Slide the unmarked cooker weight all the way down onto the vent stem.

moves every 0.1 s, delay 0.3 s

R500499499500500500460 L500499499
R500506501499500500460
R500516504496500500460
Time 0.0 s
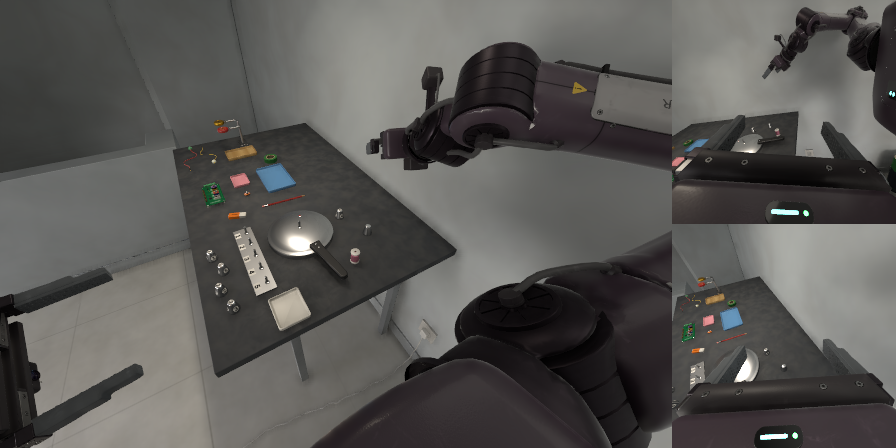C543 R533562377494550586600497509110e607525291 L443567285578507562558529424110e401604180

R499527507493500500460
R498536510490500500468
R498543513489500499500
R497548514489500499500
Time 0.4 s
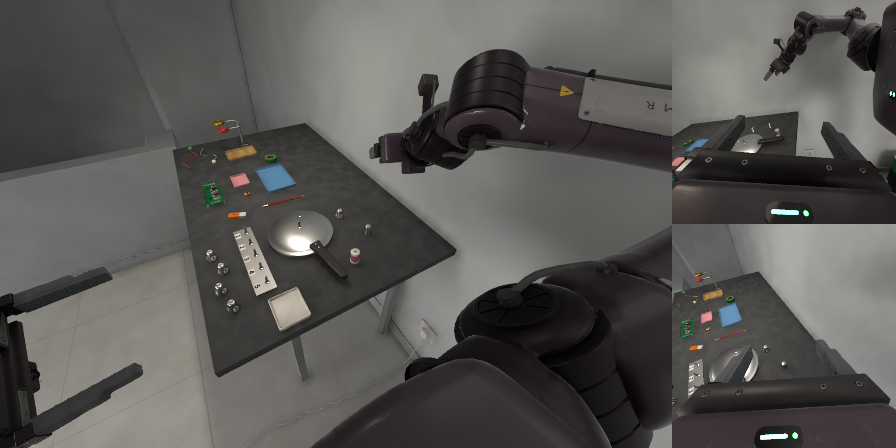C543 R533567379494553584600497509084e606525293 L443566285578507562558529424110e401604180

R497551515489500500500 L501500498
R497551515489500500500
R498550515489500500500
R498550514489500499500
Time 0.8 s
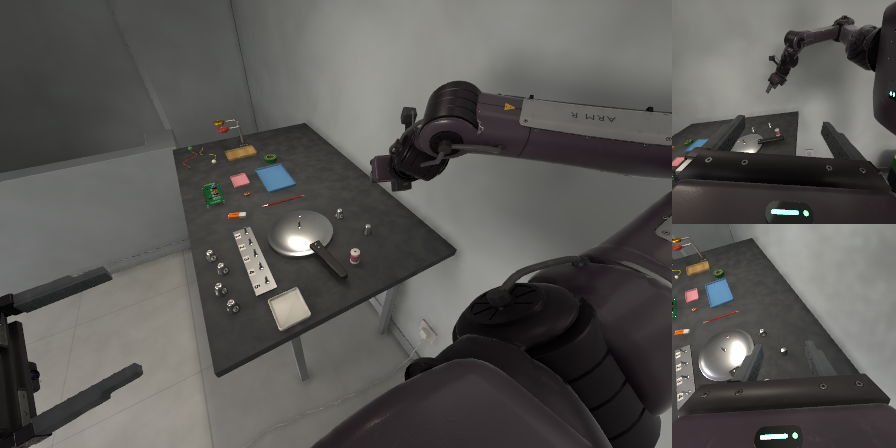C543 R532591386495569572600498509059e602532305 L443567285578507562558529424110e401604180

R497550514490500499500
R496550515490500500500
R497547513489500500500
R498541511489500499500
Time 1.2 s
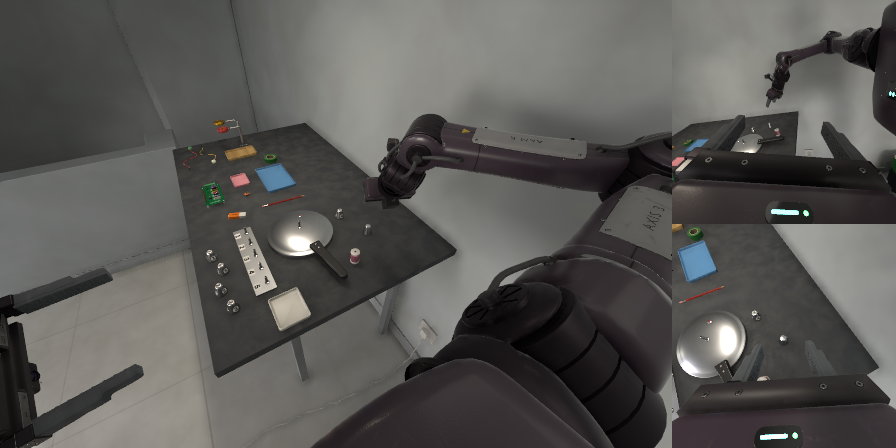C543 R531611393495579561600498510059e599542314 L443567285578507562558529424110e401604180

R498532508491500499500
R498525506493501500500
R499514503496501500500
R500505500498500500500
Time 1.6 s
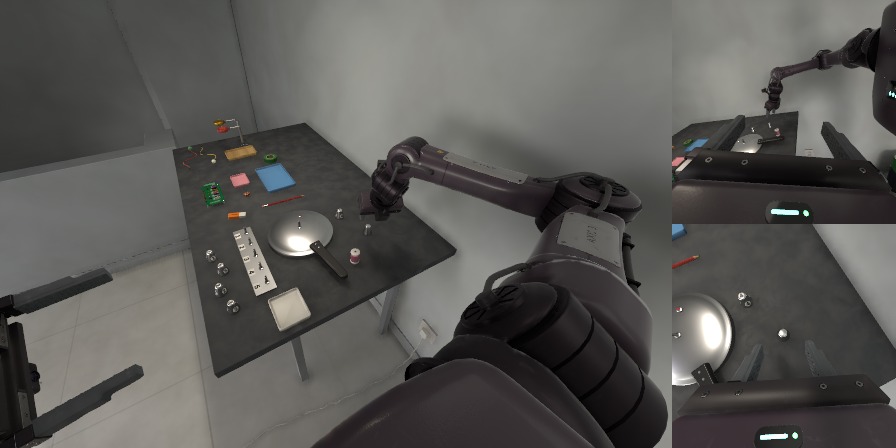C543 R529631399496588547600499510059e593561322 L443567284578507562558529424110e401604179

R500499499
hold
hold
hold
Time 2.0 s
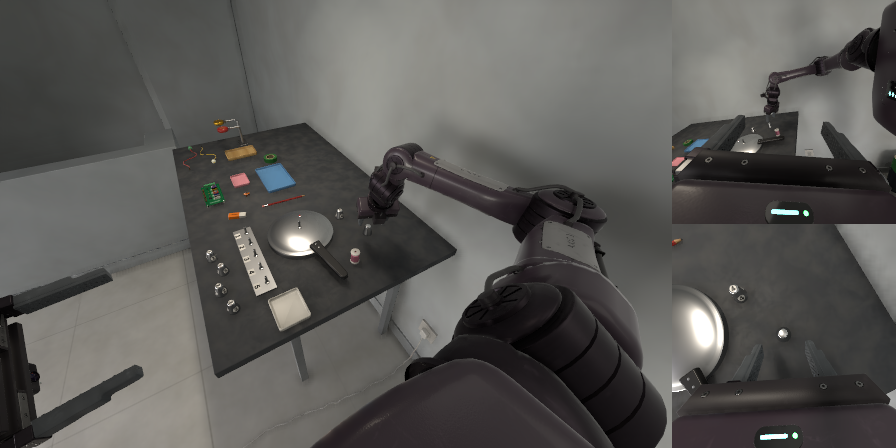C543 R529637400496591541600500509059e589569324 L443567284578507562558529424110e401604179

hold
R500498497
hold
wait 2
R500508502
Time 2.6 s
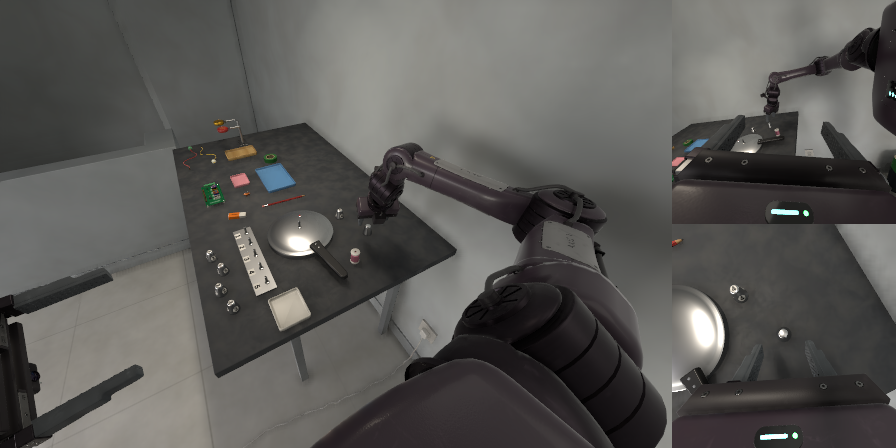C543 R529637400496591542600500509059e589569324 L443567284578507562558529424110e401604179

R499518506
R499525509
R499527511
R499524509
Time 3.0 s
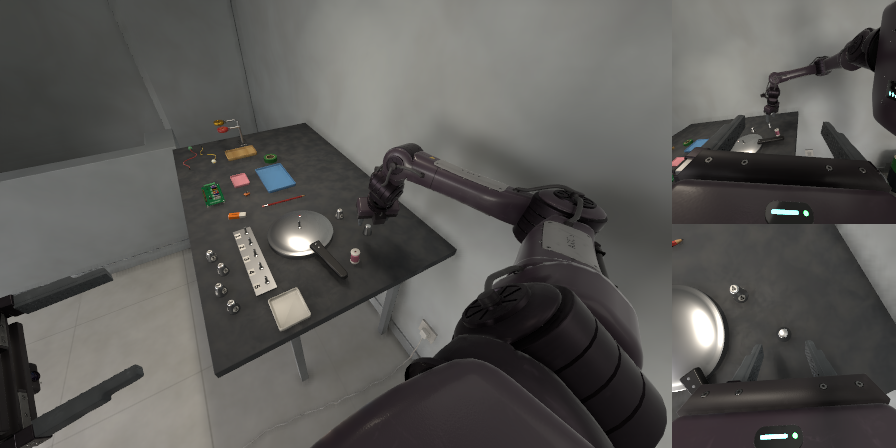C543 R529640401496591541600500509059e588571325 L443567284578507562558529424110e401604180

R499518507
R500511505
R500506502
hold
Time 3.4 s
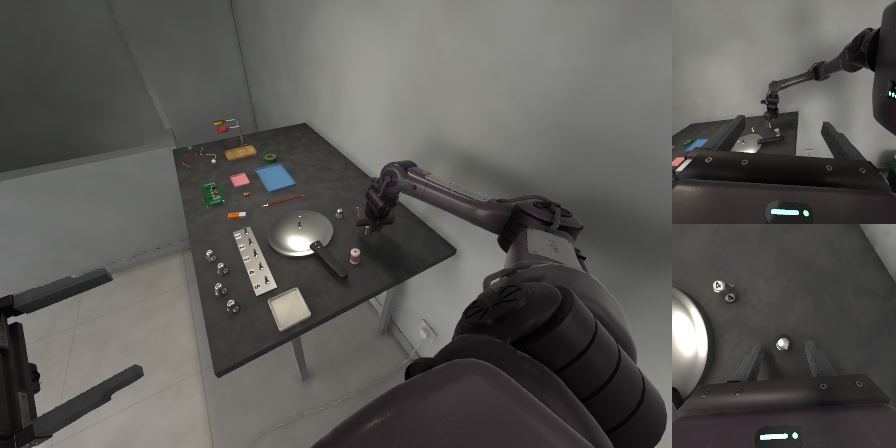C543 R528650405496591541600500509059e585576325 L443567284578507562558529424110e401604179

hold
hold
R500499499500500500460
R499500500500500500460
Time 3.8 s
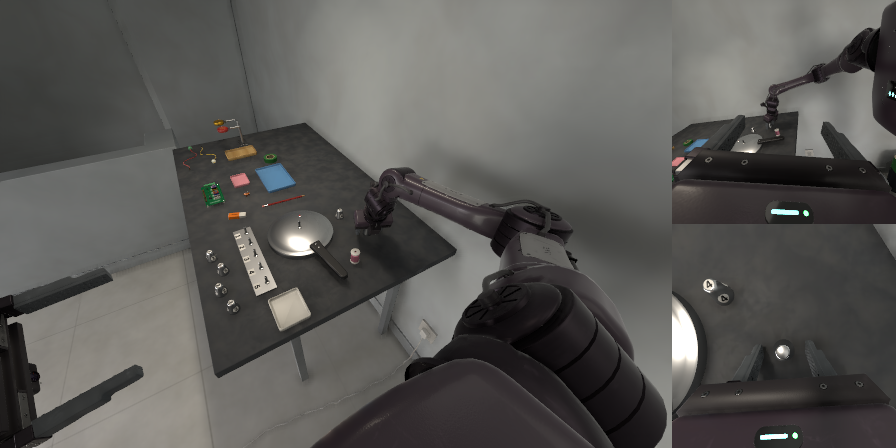C543 R528654407496591542600500509059e583578325 L443567284578507562558529424110e401604179

R499500500501500500460
hold
R500500499500500500500
R500500499500500500460
R499500499500500500468
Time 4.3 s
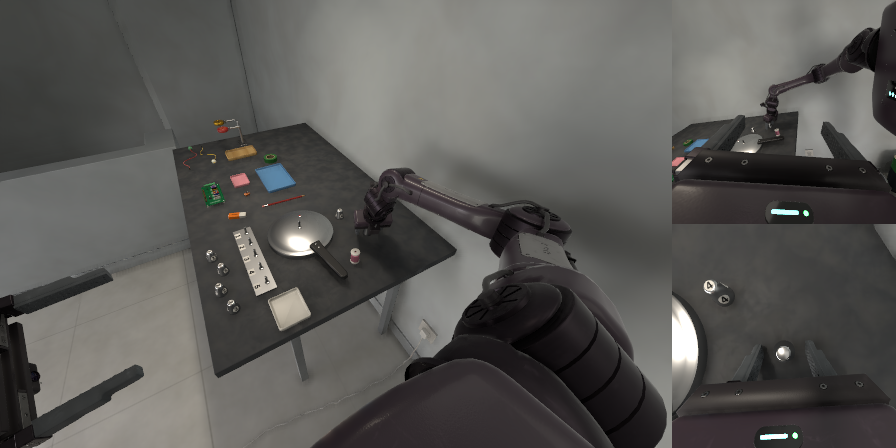C543 R528654408496591542600500509053e583578326 L443567284578507562558529424110e401604179

hold
hold
hold
hold
hold
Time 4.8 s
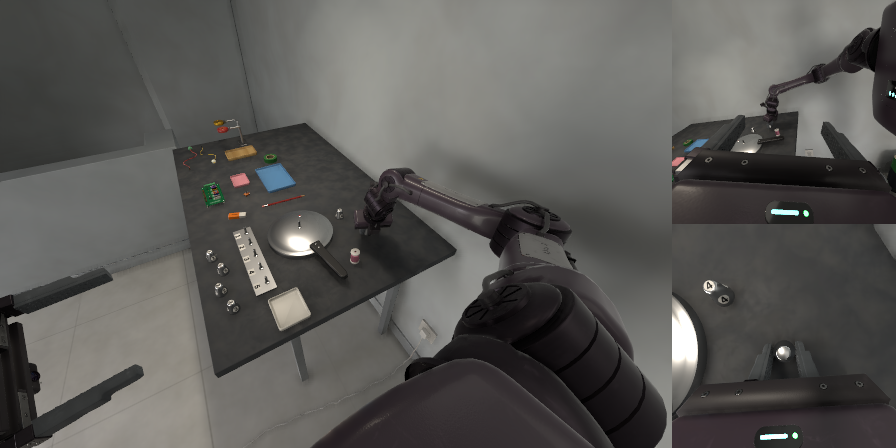C543 R528654408496591542600500509031e583578326 L443567284578507562558529424110e401604179

R499491498
R498481498
R496469499500498500500
R492463498500496500500
R481461497500494500500
R468465497500493500500
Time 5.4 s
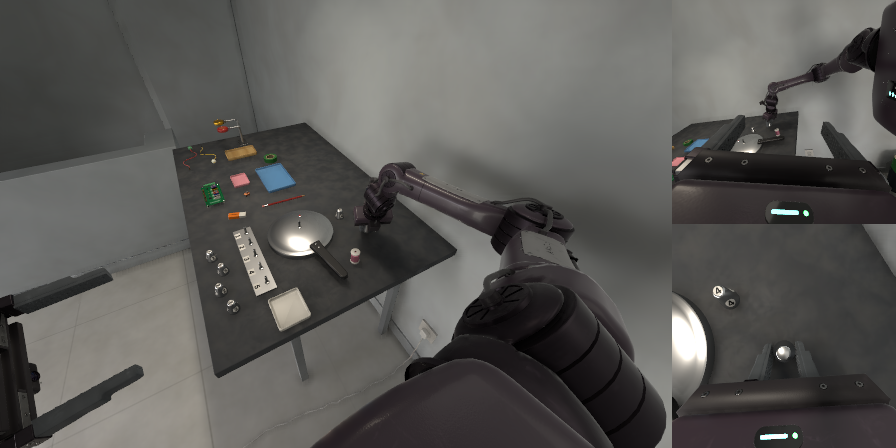C543 R527647407495591542599500511031e583576326 L443567284578507562558529424110e401604179

R456479497500492500500
R449493497500492500500
R446500497500492500500
R446500496501492500500
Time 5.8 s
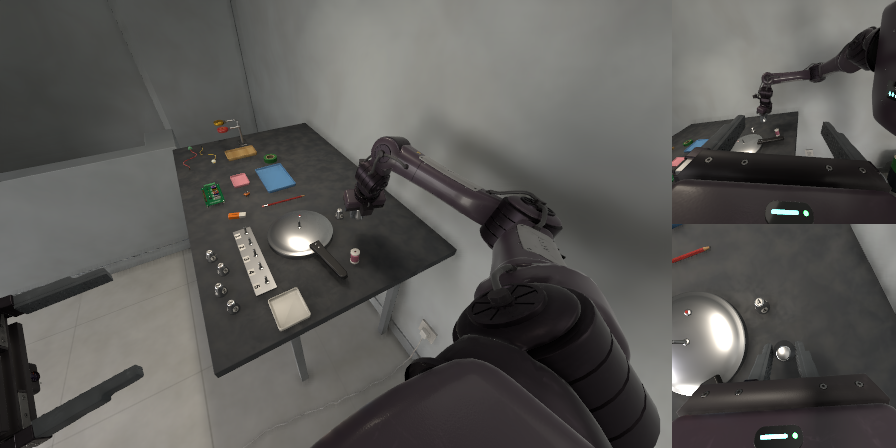C543 R514633407491591541598500521031e576577330 L443566284578507562558529424110e401604179

R446501496501492500500
R448501496500492500500
R455501496500492500500
R463500497501492500500
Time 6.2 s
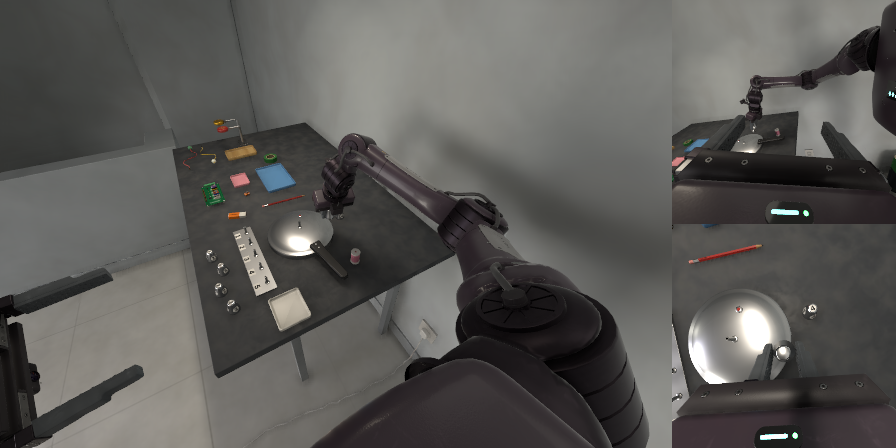C543 R490634406486591540594500533031e559582335 L443567284578507562558529424110e401604179

R474500497501494501500
R483499497500496501500
R492499498500497501500
R498498499
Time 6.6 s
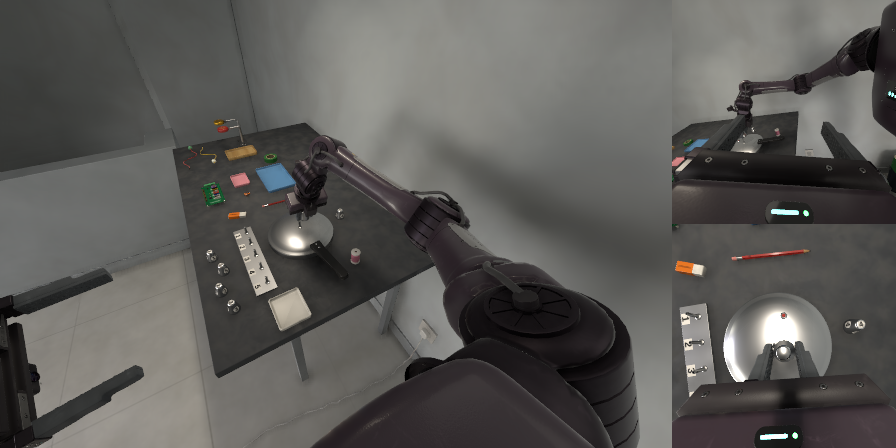C543 R474635405483591538590499543031e549582337 L443567284578507562558529424110e401604179

R501499499
hold
hold
hold
R501500499
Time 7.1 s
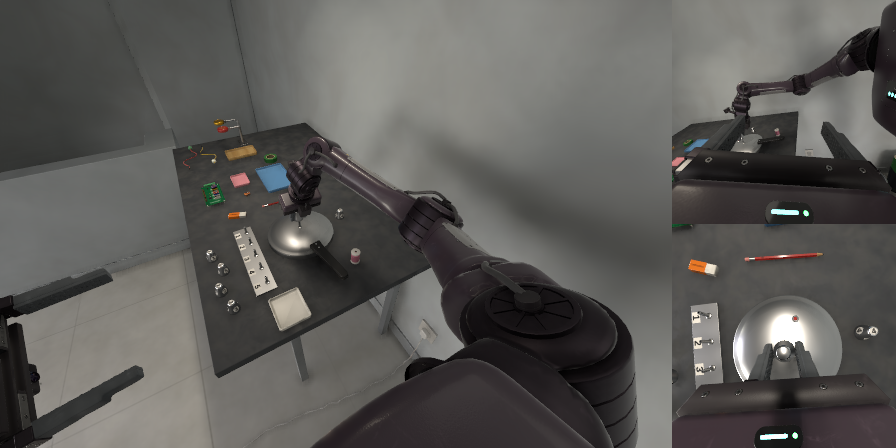C543 R471635405481591537589500546031e546582337 L443567284578507562558529424110e401604179

R501502499
R502503499
R502503499
R501503498
R500504498
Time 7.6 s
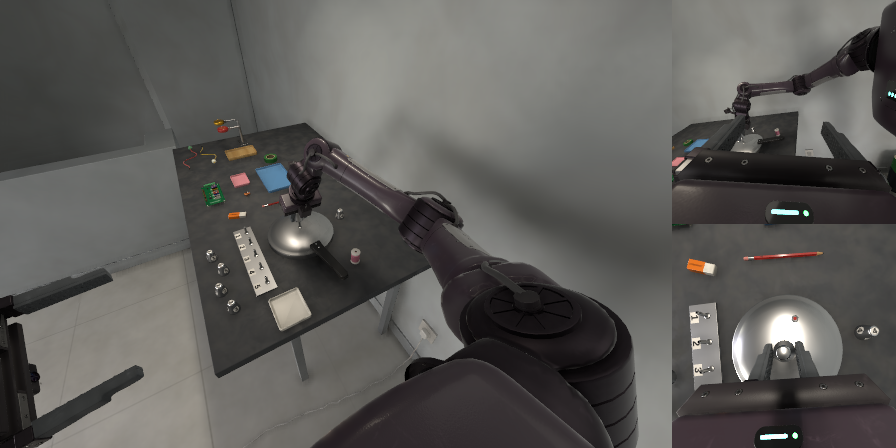C543 R471637405481591537589500545031e546582337 L443567284578507562558529424110e401604179

R500504499
R500504499
R501504498
R501504498
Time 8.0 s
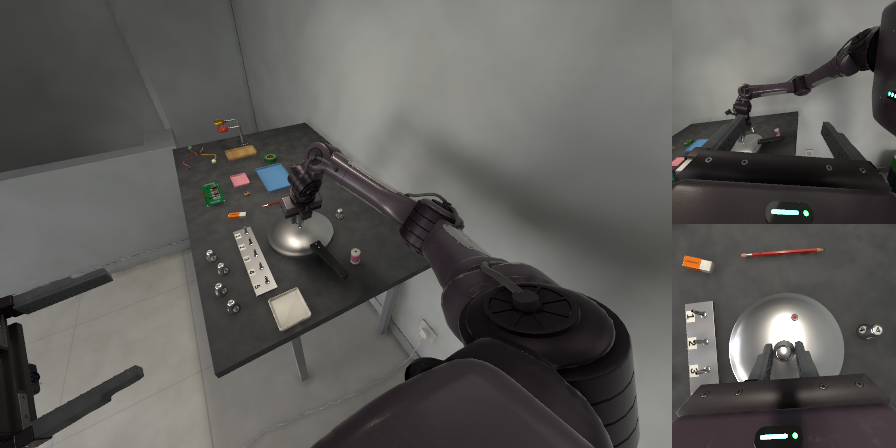C543 R471639405481591537589500545031e546583337 L443567284578507562558529424110e401604179

R500503499
R500503499
R500503498
R501504498
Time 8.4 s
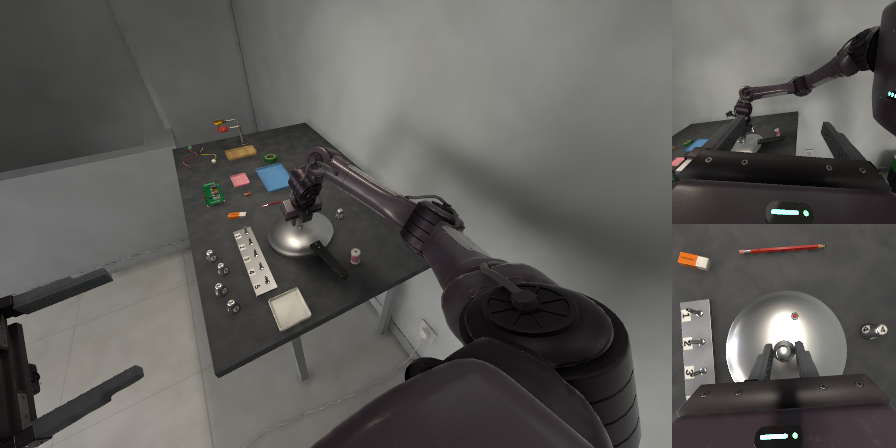C543 R471641405481591538589500546031e547584336 L443567284578507562558529424110e401604179

R501504499
R501504499
R500502498
hold
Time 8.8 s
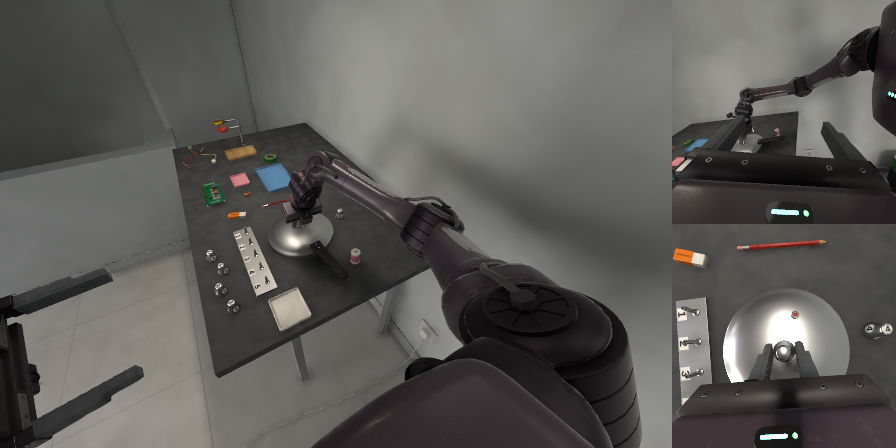C543 R471643405481591537589500545031e547585336 L443567284578507562558529424110e401604179

hold
hold
hold
R501500499500500500534
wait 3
R500499499
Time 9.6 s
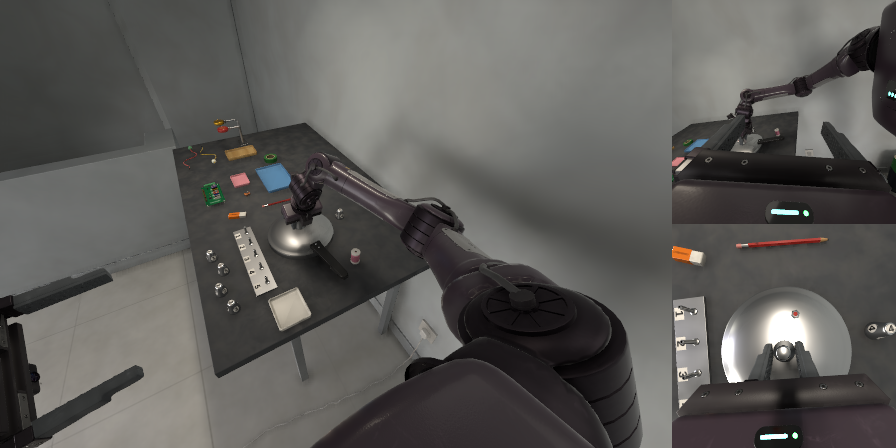C543 R471644405481591538589500546031e547585336 L443567284578507562558529424110e401604179

hold
hold
hold
hold
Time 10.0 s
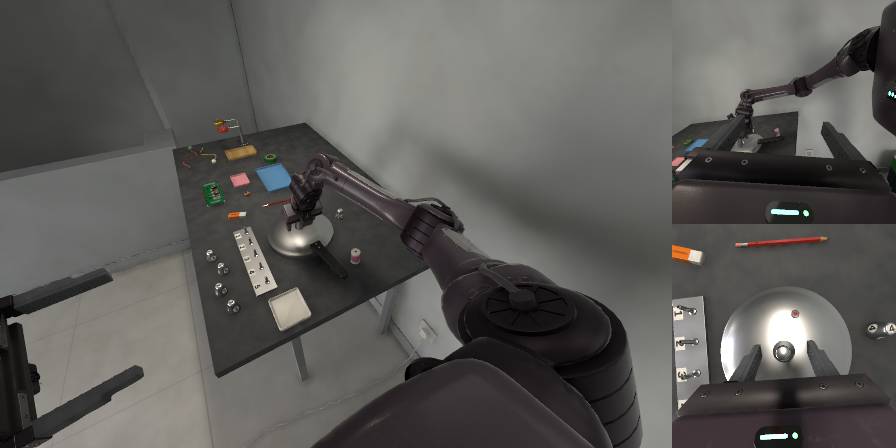C543 R471645405481591537589500545065e547585336 L443567284578507562558529424110e401604179

hold
R501495497
R503487494
R505476491
R506466488
R507462486
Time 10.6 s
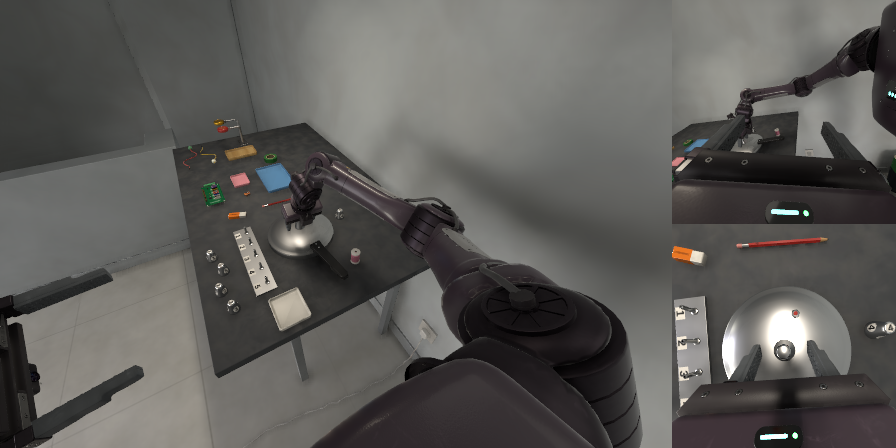C543 R472643405481591537589500545065e547585336 L443567284578507562558529424110e401604179

R507461486e504481507
R505470489e504476508
R503486494
R502497498
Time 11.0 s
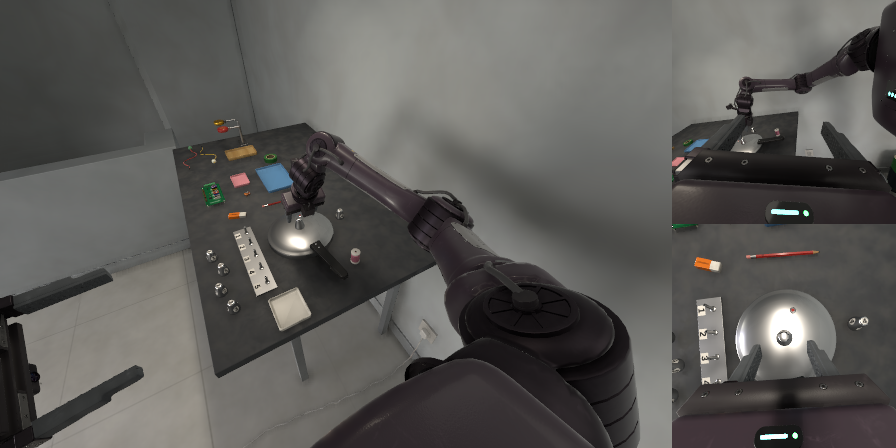C543 R474627399480590538589500546065e551579338 L443566284578507562558529424110e401604179

hold
hold
hold
hold
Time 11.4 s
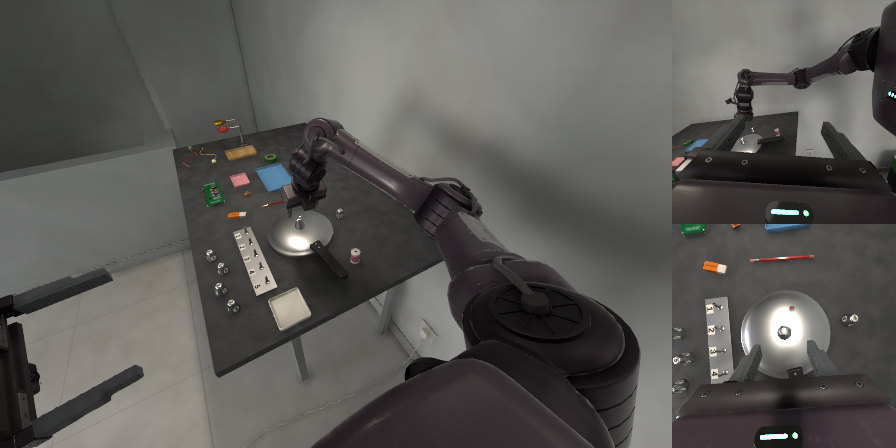C543 R475623398481591538589500545065e552576339 L443566284578507562558529424110e401604179

hold
hold
hold
hold
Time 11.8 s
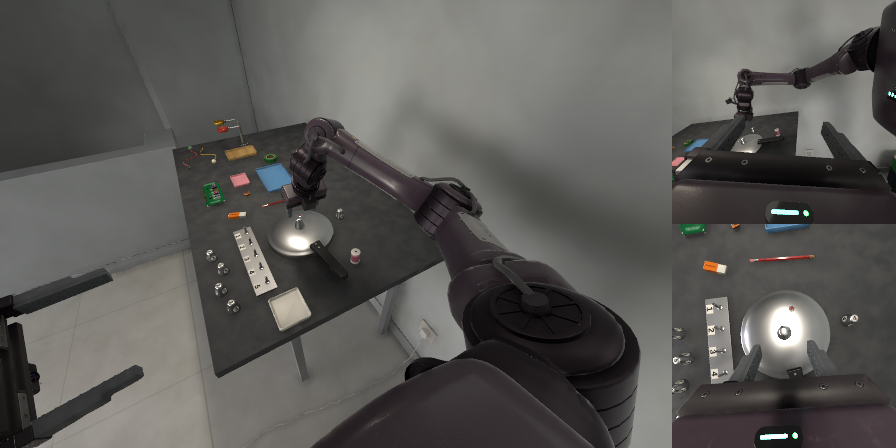C543 R475623398481591537589500545065e552576339 L443566284578507562558529424110e401604179

hold
hold
hold
hold
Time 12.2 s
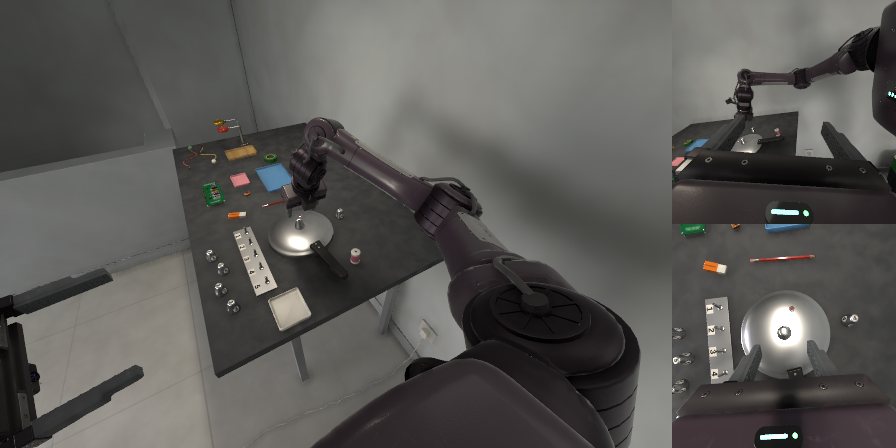C543 R475623398481591537589500545065e552576339 L443566284578507562558529424110e401604179

done
